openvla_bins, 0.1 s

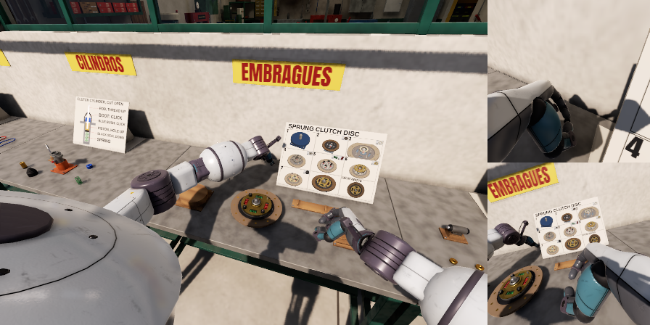R 241 207 718, -55 35 75, 59 -47 66, 8, tips 24 38 133, 26 78 136, 8 54 93. L 137 -6 1173, 50 57 65, 42 49 -76, 1, tips 24 -42 133, 28 -72 136, 9 -56 78. Base. Camera 704, -2 -82 -57

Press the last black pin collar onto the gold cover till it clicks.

128 128 128 128 128 128 17 128 128 128 128 128 128 128 128 128 128 118 120 128 128 128 0 128 128 128 128 128 128 128 128 128 128 128 128
